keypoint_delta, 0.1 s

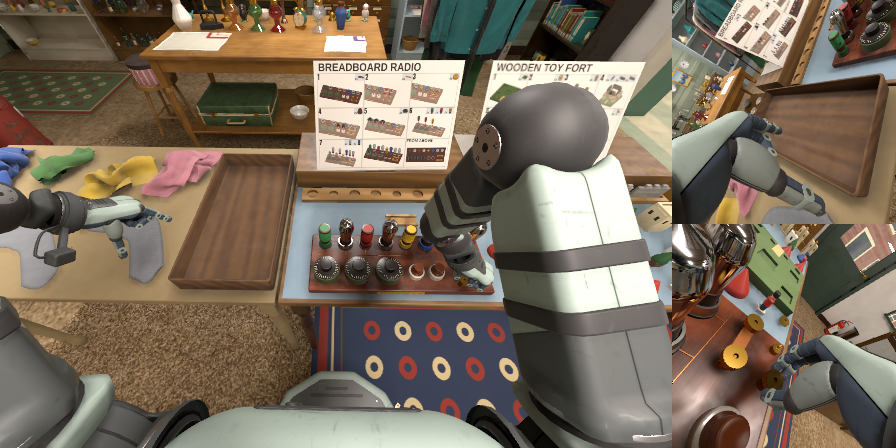R 320 583 260, 1 100 1, 97 0 -26, 20, tips 13 22 105, 20 55 106, 6 54 105, -8 34 56. L -374 421 282, 0 100 0, -52 0 -86, 61, tips 12 11 103, 13 -89 104, 5 -36 62, -9 -34 55. Base. Camera 1396, 0 80 59, 100 -1 0

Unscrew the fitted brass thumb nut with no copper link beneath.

R500500500516500496484501505t501515496i499493498m499496498r500500497 L500500500498500496502500504t500500500i500499500m500500500r500500500 B500500500
